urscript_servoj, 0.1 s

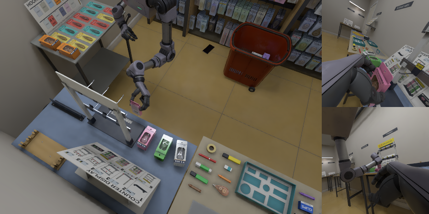R joints -60 14 138 100 -60 -56, 79 -39 53, -16 87 -46, 76 41 50, 22, tips 15 28 124, 22 66 125, 5 65 126, -11 40 66, -27 37 59. L joints -2 7 111 -49 -69 127, 493 434 128, 84 21 -50, 22 -98 -4, 50, tips 16 -13 124, 23 -79 125, 5 -79 125, -12 -43 56, -28 -40 51. Torso joints 428. Base. Camera 774 895 1072, -34 -33 -88, -69 72 -1
servoj([-1.0536, 0.2438, 2.4091, 1.7465, -1.0455, -0.9709]) # right
rq_move(196) # right
set_thumb([0.015, 0.028, 0.124]) # right
set_index([0.022, 0.066, 0.125]) # right
set_middle([0.005, 0.065, 0.126]) # right
set_ring([-0.011, 0.040, 0.066]) # right
set_little([-0.027, 0.037, 0.059]) # right
servoj([-0.0379, 0.1252, 1.9387, -0.8500, -1.2041, 2.2239]) # left
rq_move(121) # left
set_thumb([0.016, -0.013, 0.124]) # left
set_index([0.023, -0.079, 0.125]) # left
set_middle([0.005, -0.079, 0.125]) # left
set_ring([-0.012, -0.043, 0.056]) # left
set_little([-0.028, -0.040, 0.051]) # left
set_torso([0.428])
set_base([0.000, 0.000, 0.0000])

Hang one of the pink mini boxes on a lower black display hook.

servoj([-1.0536, 0.2453, 2.4090, 1.7475, -1.0449, -0.9710]) # right
set_thumb([0.015, 0.028, 0.125]) # right
set_index([0.023, 0.066, 0.125]) # right
servoj([0.0068, 0.1133, 1.8924, -0.8615, -1.2165, 2.2653]) # left
rq_move(160) # left
set_thumb([0.017, -0.028, 0.122]) # left
set_index([0.022, -0.070, 0.124]) # left
set_middle([0.005, -0.072, 0.123]) # left
